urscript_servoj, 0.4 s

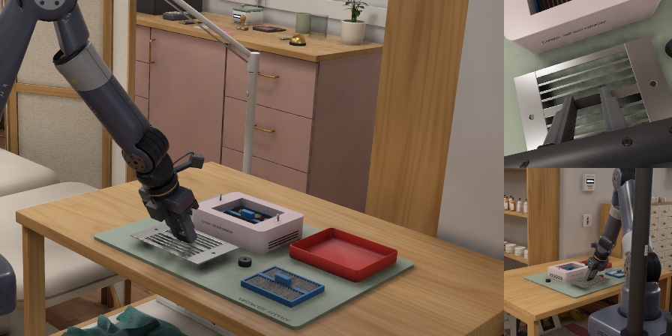R joints 22 36 107 52 17 -76, 508 -122 46, 48 5 -87, 12 -99 0, 31. Torso joints 521. Camera -476 -1352 688, 65 69 -30, 74 -67 6
servoj([0.3775, 0.6227, 1.8759, 0.9027, 0.2959, -1.3261])
rq_move(182)
set_torso([0.521])

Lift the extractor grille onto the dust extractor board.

servoj([0.3741, 0.6672, 1.8835, 1.0456, 0.2603, -1.4647])
rq_move(255)
